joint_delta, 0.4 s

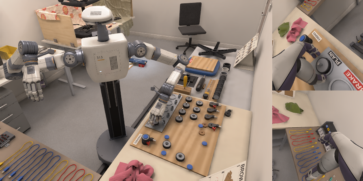R joints 25 86 19 130 91 -97 39, 380 -364 416, 0 0 -100, 100 0 0, 96, tips 15 -12 123, 21 106 124, 4 106 125, -13 107 122, -28 104 102. L joints 3 66 -26 125 67 -50 -15, 390 234 56, -1 -1 -100, -59 81 0, 58, tips 15 -10 124, 24 -83 126, 6 -83 125, -10 -41 63, -22 -39 56. Torso joints 729. Base. Camera 1268 -71 959, -80 17 -58, 25 97 -5

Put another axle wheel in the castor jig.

R499496501501497498500500 L424633581436749564270501t500500500i500500500m500500500r500500502l501500502 T501 B500500500
